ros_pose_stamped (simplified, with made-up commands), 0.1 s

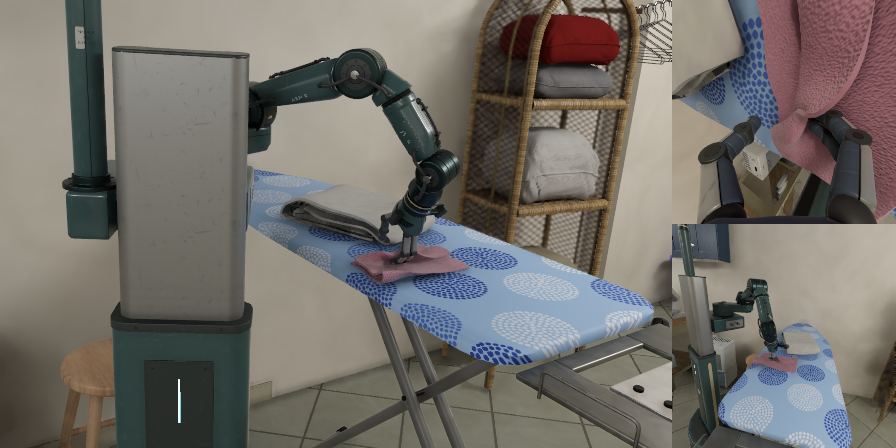R 172 -386 937, 49 26 -83, -71 -44 -55, 49, tips 0 -31 122, 10 33 124, -10 33 123. Camera -1167 -163 1385, 95 -8 -29, -6 -100 6
pose: {position: {x: 0.1723, y: -0.3859, z: 0.9366}, orientation: {x: -0.834, y: 0.471, z: -0.155, w: 0.242}}
gripper: {position: 0.0491}
thumb: {thumb_x: 0.0000, thumb_y: -0.0309, thumb_z: 0.1223}
index: {index_x: 0.0097, index_y: 0.0327, index_z: 0.1236}
middle: {middle_x: -0.0097, middle_y: 0.0325, middle_z: 0.1233}

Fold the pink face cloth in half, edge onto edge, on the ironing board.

pose: {position: {x: 0.1697, y: -0.3887, z: 0.9447}, orientation: {x: -0.843, y: 0.474, z: -0.131, w: 0.217}}
gripper: {position: 0.0594}
thumb: {thumb_x: 0.0000, thumb_y: -0.0308, thumb_z: 0.1224}
index: {index_x: 0.0097, index_y: 0.0414, index_z: 0.1235}
middle: {middle_x: -0.0097, middle_y: 0.0444, middle_z: 0.1236}
